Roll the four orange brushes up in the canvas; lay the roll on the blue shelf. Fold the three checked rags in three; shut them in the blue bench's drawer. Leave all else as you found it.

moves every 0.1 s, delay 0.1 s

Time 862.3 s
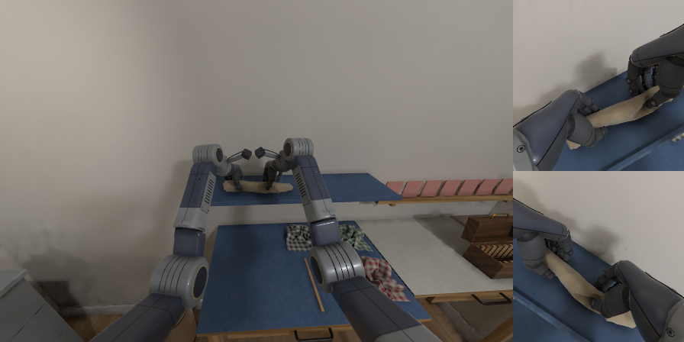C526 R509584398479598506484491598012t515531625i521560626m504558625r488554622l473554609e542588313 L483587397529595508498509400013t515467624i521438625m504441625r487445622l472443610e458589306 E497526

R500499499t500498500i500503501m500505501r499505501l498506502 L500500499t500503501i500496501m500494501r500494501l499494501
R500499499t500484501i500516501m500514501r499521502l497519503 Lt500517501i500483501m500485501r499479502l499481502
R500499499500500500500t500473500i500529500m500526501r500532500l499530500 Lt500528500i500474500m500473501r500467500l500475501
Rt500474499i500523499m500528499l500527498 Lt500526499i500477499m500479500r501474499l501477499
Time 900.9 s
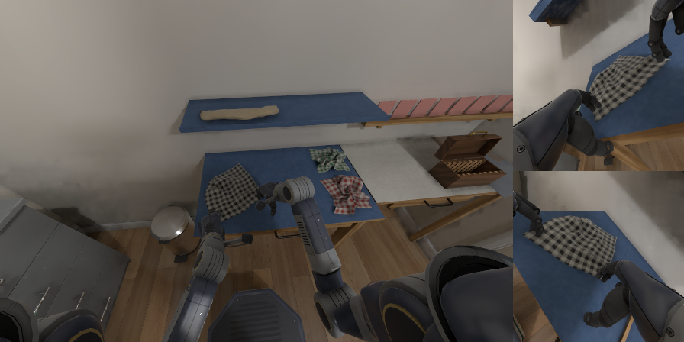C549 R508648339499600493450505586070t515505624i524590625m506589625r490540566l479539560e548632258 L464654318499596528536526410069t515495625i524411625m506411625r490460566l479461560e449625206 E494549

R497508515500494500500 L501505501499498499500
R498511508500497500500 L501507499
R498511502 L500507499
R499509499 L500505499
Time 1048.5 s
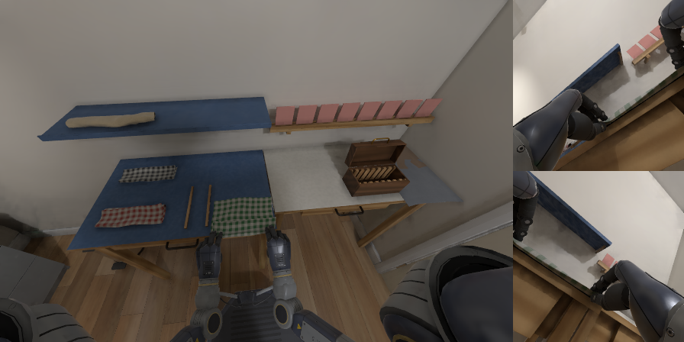C549 R510654315491548587492412547000t515539626i524551626m507552627r490543556l478542551e573620214 L463654310493548587501588452000t515460625i526450626m504450626r490457556l478459551e423617199 E494549

R501488502490501499500 L499487502490500499500
R501487504489500499500 L499486504489500499500m501509495
R501487506488500499500 L498485507488499499500e518492483
R500487508487500499500 L498486509487499499500
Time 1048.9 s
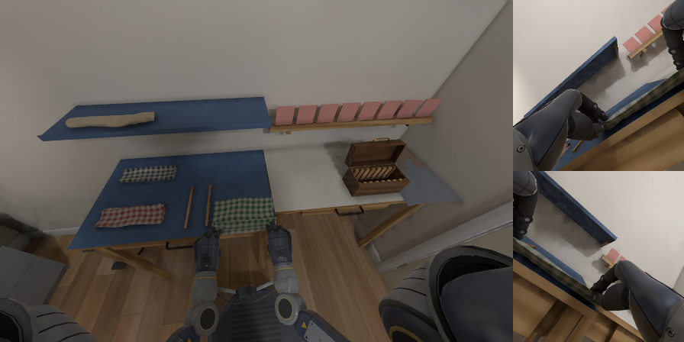C549 R511650316492562578491422561000t515539626i524551626m507552627r490543556l478542551e571617208 L463649312493562578503578438000t516460625i526450626m505450626r490457556l478459551e427614192 E494549

R500488509487500498500 L498487509486500499500
R500490508489500499500 L498490508488500499500
R500492506491500499500e467495484 L498492507491500499500e535499495
R500494505492500499500e461494485 L498493506492500499500e532500499
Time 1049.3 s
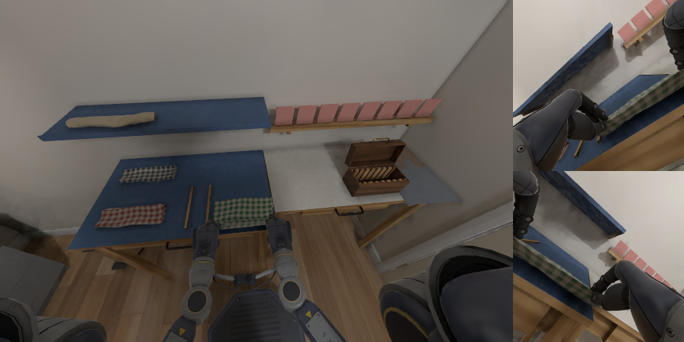C549 R510646319494575566490434574000t515539626i524551626m507552627r490543556l478542551e558614201 L462645315494576565504565424000t516460625i526450626m506450626r490457556l478459551e443613188 E494549

R500493507492500499500e464495491 L496491508493500499500e523503504
R500493508492500499500e474500500 L497491509493500499500e501509511
R501493509493500499500e495508510 L498493509492500499500i495510496e483514516
R501493509492500499500e513517521 L498495508491500500500e477518522
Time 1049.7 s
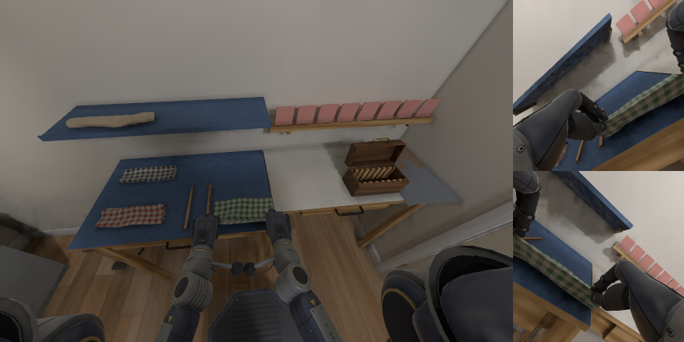C549 R510644322494581558489442581000t515539626i524551626m507552627r490543556l478542551e548614199 L462642318496582557505558418000t516460625i526449626m506450626r490457556l478459551e448615190 E494549

R500494510488500499500 L498495511488500500500
R500496512486500498500 L498495513485500499500
R499496513485500498500 L498495514484500499500
R498496513484499498500 L498496515484500499500
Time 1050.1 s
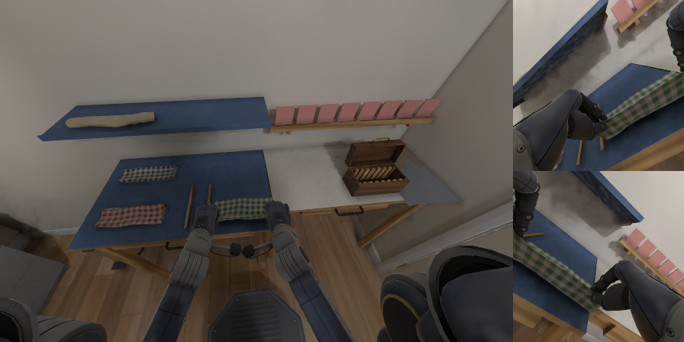C549 R510642326496590543489457590000t515539626i524551626m507552627r490543556l478542551e553623211 L461640322497591541506541409000t516460625i524448626m506450626r490457556l478459551e440623203 E494549

R498496513484499498500 L498496515484500498500
R499497513484500498500 L498497515484500498500
R499498513484500498500 L498498515485500499500
R499499513485499498500 L498499515485500499500
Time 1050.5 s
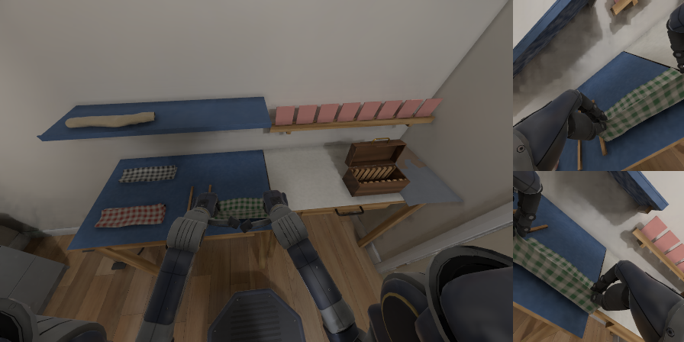C549 R509641332498599517487483598000t515539626i524551626m507552627r490543556l478542551e552632240 L461639329500599516507516401000t516459625i524448626m506450626r490457556l478459551e443632230 E494549

R499501513485499498500 L498501515485500499500
R499502513485500499500 L498502514485500499500
R499502513486500499500 L498502514486500499500
R499503513487500498500 L498503514487500498500
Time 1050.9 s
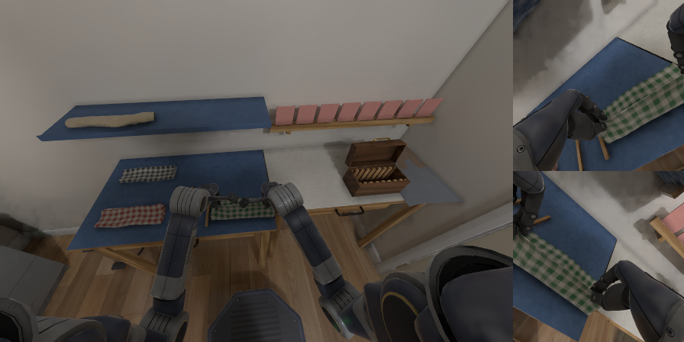C549 R508641336500600497487503599000t515539626i524551626m507552627r490543556l478542551e552632257 L460640334502600495507495400000t516459625i524448626m506450626r490457556l478459551e444632246 E494549

R499504513487500498500 L498505514488500498500
R499505512488500499500 L498507514488500499500
R499507511489500499500 L498508512490500499500
R500509510491500499500 L499509510492500499500
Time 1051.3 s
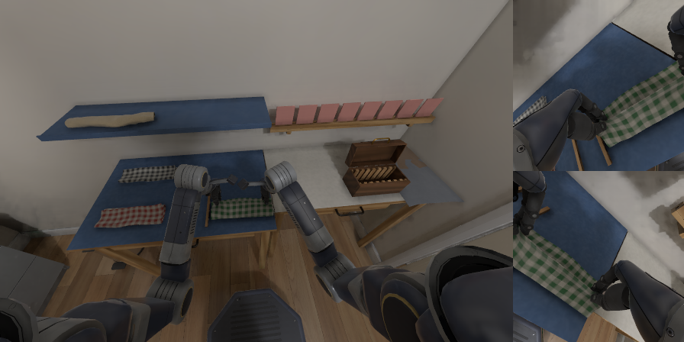C549 R508644341502597477487523596000t515539626i524551626m507552627r490543556l478542551e551629273 L460643340504597476506476403000t516459625i524448626m506450626r490457556l478459551e445629261 E494549

R500510508493500500500 L499511508494500500500
R500510506495500500500 L499512506496500500500
R500510505497500499500 L499511504497500499500
R499509503 L499510503
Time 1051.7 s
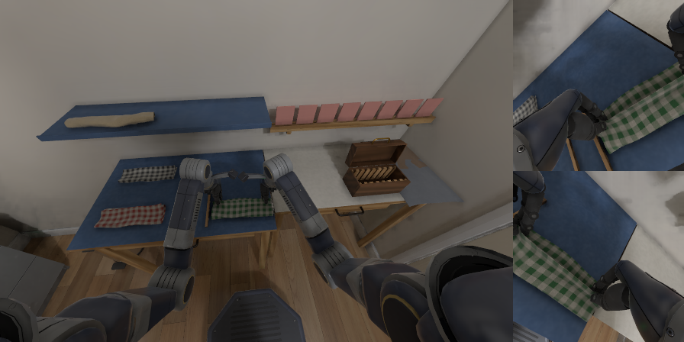C549 R508649345503594466487534593000t515539626i524551626m507552627r490543556l478542551e550626280 L459649343505594467506466406000t516459625i524448626m506450626r490457556l478459551e445627268 E494549

R500508502500500500500 L499509501499500500500
R500507501 L499507500
R500504500500500500500 L500504500
R501503499 L500503499
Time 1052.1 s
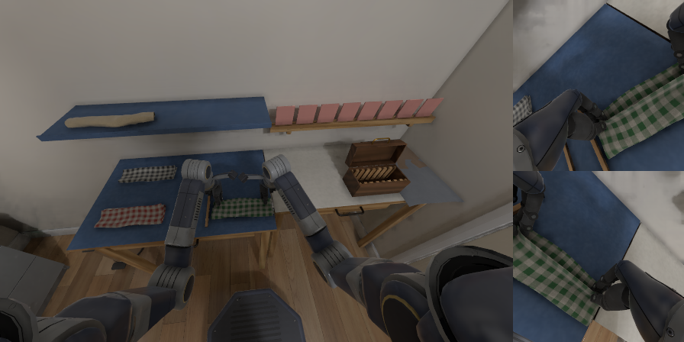C549 R507652346503594466487534593000t515539626i524551626m507552627r490543556l478542551e550626280 L459652344505594466506465406000t516459625i524448626m506450626r490457556l478459551e445627267 E494549

R501501500
hold
hold
R500499499501500500500 L500500500501500500500
R500500500507500501500t501516494i498493497m498492495r500500501l500499501 L500500501507500501500t500486495i498508497m500506496r500500501l500500501
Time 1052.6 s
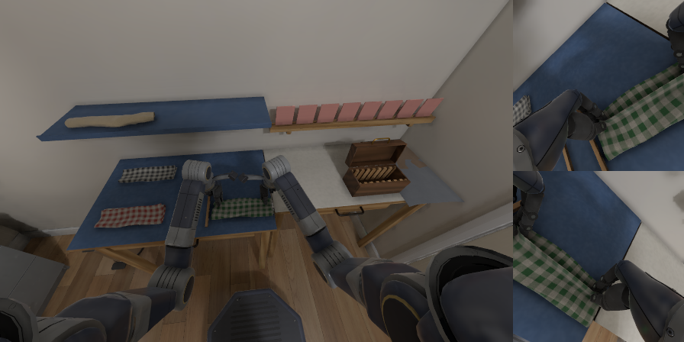C549 R508652346503594466487534593000t515539626i524551626m507552627r490543556l478542551e550626280 L459652344505594466506466406000t516459625i524448626m506450626r490457556l478459551e445627267 E494549

R500501501513500502500t500500498i501507501m499505498r500500503l500500503 L500500501513500502500t499501499i500494501m501493499r500500503l500500503
R500501501515500502500t500485499i501519500m499514498r500498507l501498506 L500500501515500502500t499517500i500482500m501478501r500502507l501502507
R500500502516501501500t500480500i501523500m500519500r500498508l501498507 L500500502516500501500t498522500i501480500m500482500r500502508l500502505
R499499504515500501500t500482500i499519498m500518500 L500500504515500501500t499519500i499485499m500483499
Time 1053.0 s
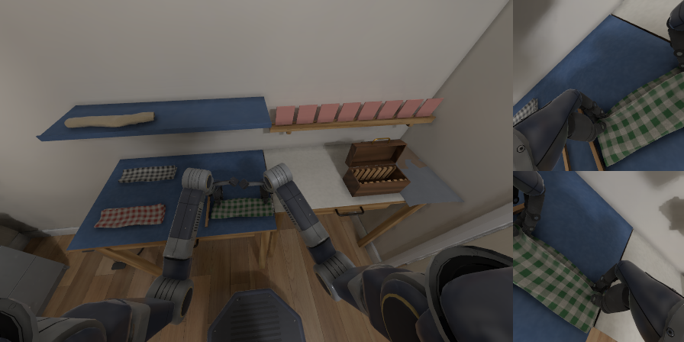C549 R507653347501598481487519597005t515537624i524556627m506557625r490542559l478541554e551629272 L459653345503598481506481402006t516462624i525442627m507441626r490458559l478459554e445630260 E494549

R499499506513500501500i499509499m500510500r500499503l500499503 L499499506514500501500i499492499m499493499r500501503l500500502
R499499508512500502500 L499499507512500501500t500503500
R499498508510500501500 L500498508509500501500m500499500r500500501
R499496508507500501500 L500496508507500501500l501500501
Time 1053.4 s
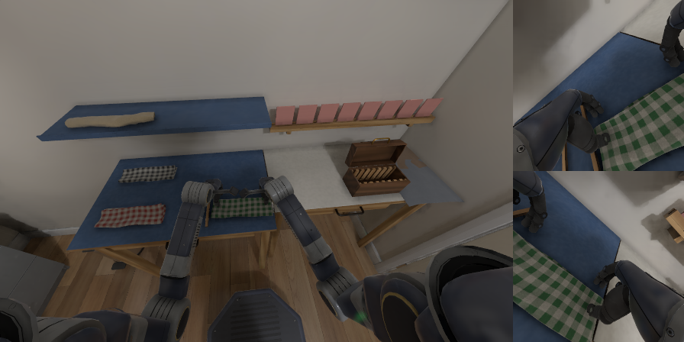C549 R507653351499600502487498599040t515519624i523574626m506574625r490540566l478539559e552631264 L459653349501600502506502400040t515481624i524426626m506426625r490460565l478460558e444632251 E494549

R498495507505500501500 L500495508506500501500
R499491505505500500500 L500491505505500500500
R500486502505500500500 L500487502504500500500
R500483497505500501500 L499483497505500501500
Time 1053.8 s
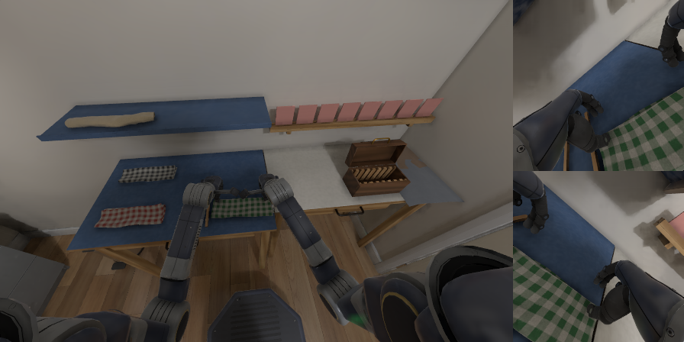C549 R506649355499599512487488598041t515519624i523574626m506574625r490540566l478539560e552631263 L459649353500599512506512401041t515481625i524426625m506425625r490460566l479461559e444632250 E494549

R501482491506500501500 L501481492507500501500
R502483484508500501500 L502483484508500501500
R502485480508500501500 L502485480508500501500
R501491486505500500500 L501491486505500500500
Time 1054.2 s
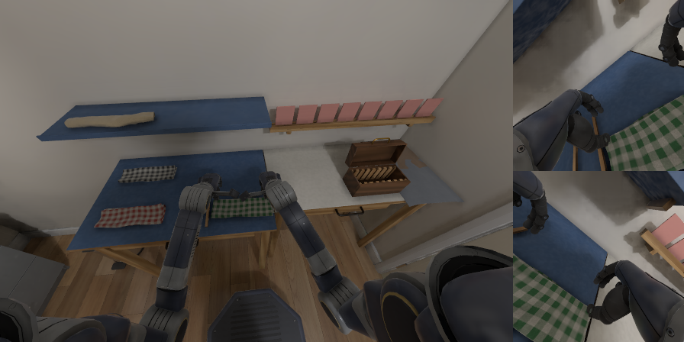C549 R507642351497597523487477597041t515519624i523574626m506574625r490540566l478539560e552633254 L459642349499597523506523403041t515481625i524426625m506425625r490460566l479460559e444633242 E494549

R500497496502500500500
R500500501 L500500500
hold
hold
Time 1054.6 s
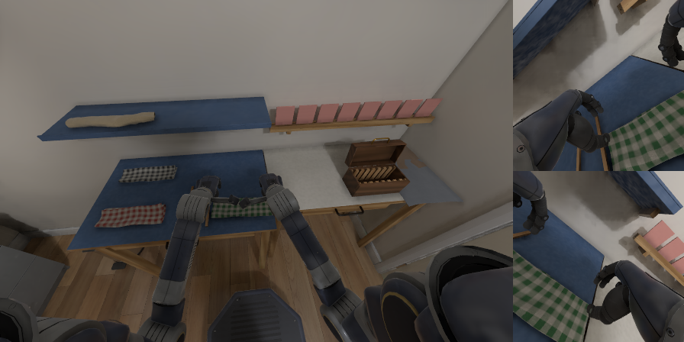C549 R507640349497597526487474596041t515519624i523574626m506574625r490540566l478539560e552633253 L459640347499597525506525403041t515481625i524426625m506425625r490460566l479460559e444633241 E494549

L499499496501500500500
L498499494502500500500
L495498490504499501500
L492497486506499501500
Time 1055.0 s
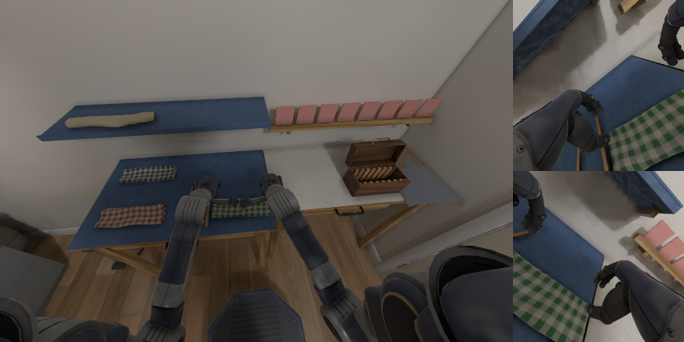C549 R507640349497597526487474596041t515519624i523574626m506574625r490540566l478539560e552633253 L458640346499596528506528404041t515481625i524426625m506425625r490460566l479460559e444633237 E494549

L489496480508499501500
L486495476509499501500
L485496473510499501500
L484497471512499501500
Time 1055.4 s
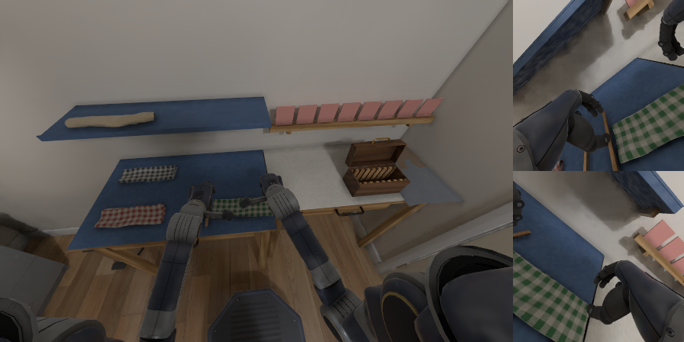C549 R507640349497597525487474596041t515519624i523574626m506574625r490540566l478539560e552633253 L454639338497593537507538408041t515481625i524426625m506425625r490460566l479461559e444631224 E494549

L484499470512500501500
L484501470512500501500
L484503470512499501500
L484504470512499501500
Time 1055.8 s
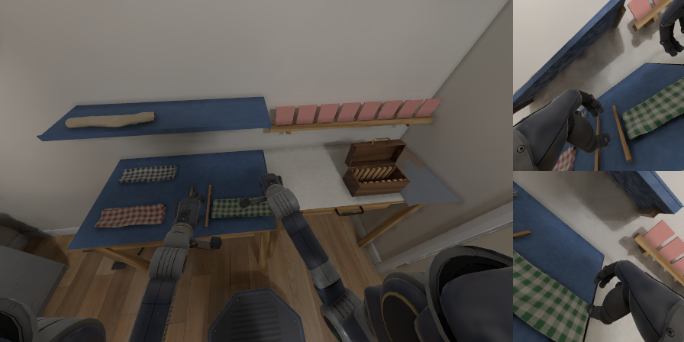C549 R507640349497597526487474596041t515519624i523574626m506574625r490540566l478539560e552633253 L445638325495583555507556417041t515481625i524426625m506425625r490460566l479461559e445619195 E494549

L484504470512500501500
L484504470511500501500
L484505470511500501500
L484506471512499501500
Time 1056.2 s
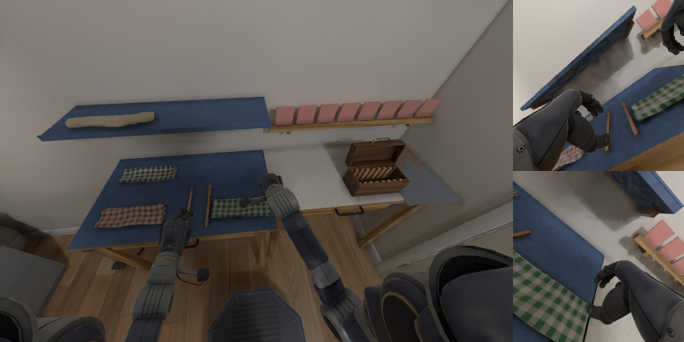C549 R507640349497597526487474596041t515519624i523574626m506574625r490540566l478539560e552633253 L438639312494572569506569428041t515481625i524426625m506425625r490460566l479461559e448606181 E494549

L485509473512499501500
L487514476511500501500
L488519479511500501500
L488524481511500501500
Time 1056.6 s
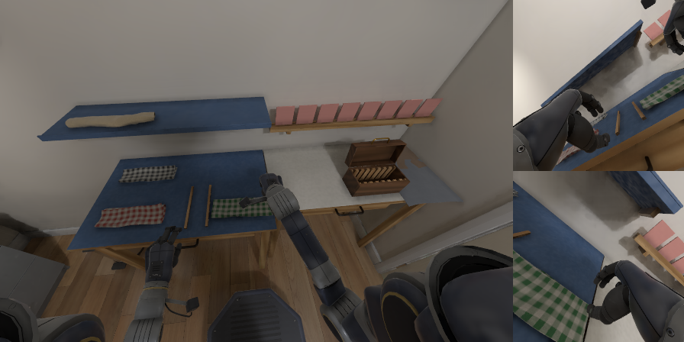C549 R507640349497597526487474596041t515519624i523574626m506574625r490540566l478539560e552633253 L432643302493561579506580440041t515481625i524426625m506425625r490460566l479461559e452602178 E494549

L489527484510500501500
L491528487510500501500
L493529491509500501500
L495530495507500501500
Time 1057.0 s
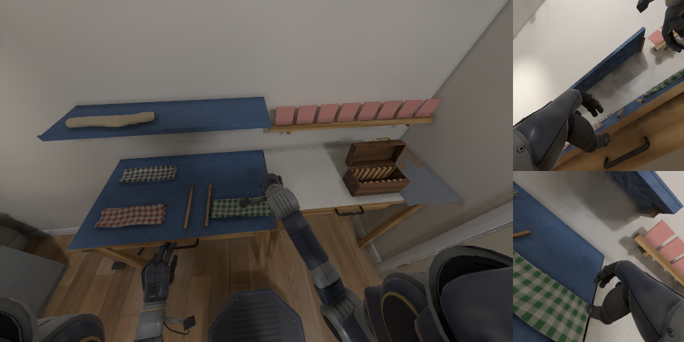C549 R507640349497597526487474596041t515519624i523574626m506574625r490540566l478539560e552633253 L427656294491545589505589455041t515481625i524426625m506425625r490460566l479461559e451610185 E494549

L496529499506500501500
L497528501505500500500
L498523501503500500500
L499517501502500501500
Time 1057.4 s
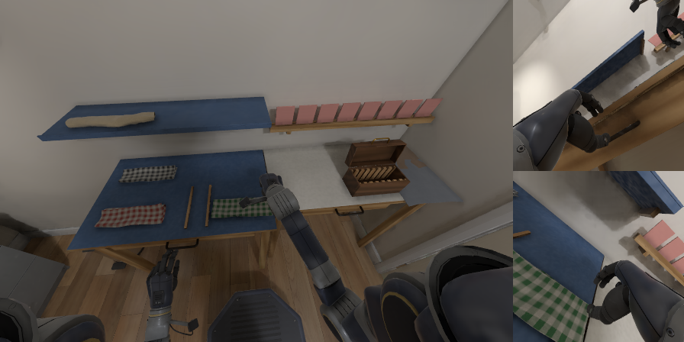C549 R507640349497597526487474596041t515519624i523574626m506574625r490540566l478539560e552633253 L425669294491537593504593464041t515481625i524426625m506425625r490460566l479461559e449618194 E494549

L500512501
L500507500501500500500
L500503499
hold
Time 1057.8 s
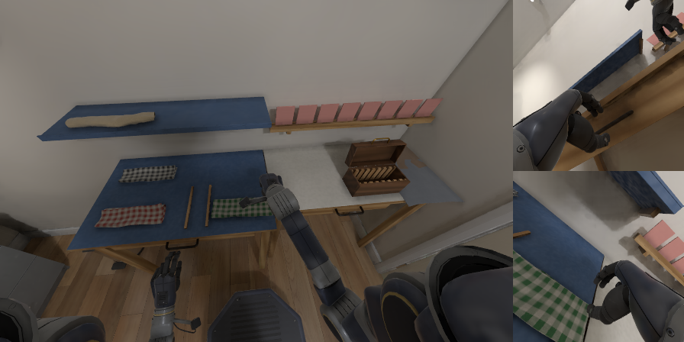C549 R507640349497597526487474596041t515519624i523574626m506574625r490540566l478539560e552633253 L425673295491535593503594465041t515481625i524426625m506425625r490460566l479461559e448621198 E494549

hold
L500501502501500500500t500494500i500505500m500505500
L500503506503500500500
L500504510504500501500t500494500i500505500m500505500
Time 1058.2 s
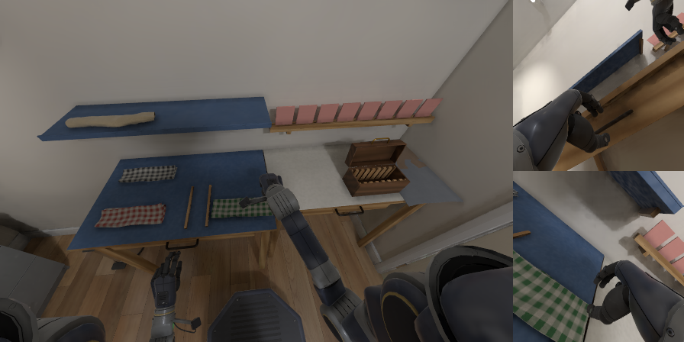C549 R507640349497597526487474596041t515519624i523574626m506574625r490540566l478539560e552633253 L424674296491533594504594467035t515478625i524428626m506428625r490460566l479461559e448622200 E494549

L500505512505500501500m500501500
L500505513504500500500t501491498i499505499m500504499r500500498l500500499
L499504513503500500500t500497499i500502500m500502500r500501500l500500501
L499504514t500501500
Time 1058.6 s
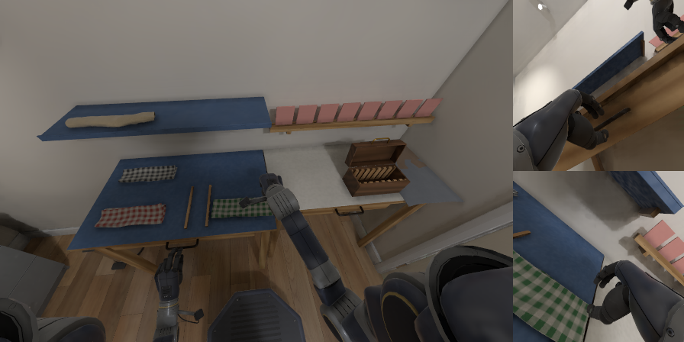C549 R507640349497597526487474596041t515519624i523574626m506574625r490540566l478539560e552633253 L424676301491527596503596473023t515471624i523433625m506432625r490460565l479460558e447627209 E494549

L499503514r500500501
L499501511
L500500507
L500500503
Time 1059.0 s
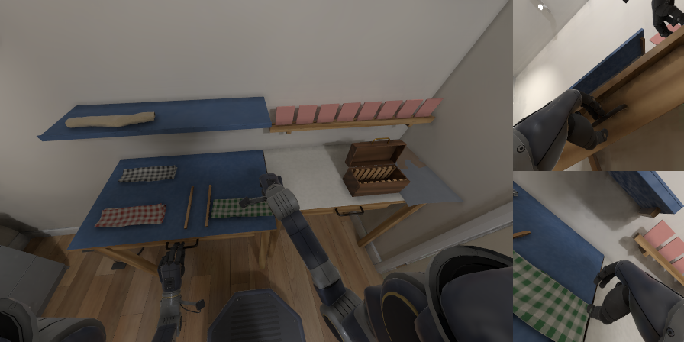C549 R507640349497597526487474596041t515519624i523574626m506574625r490540566l478539560e552633253 L424677306491526596503596474025t515473624i524433625m506433625r490460566l479461560e446628212 E494549

hold
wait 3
Lt500495500i500505500m500505500
hold
Lt500495500i500506500m500505500
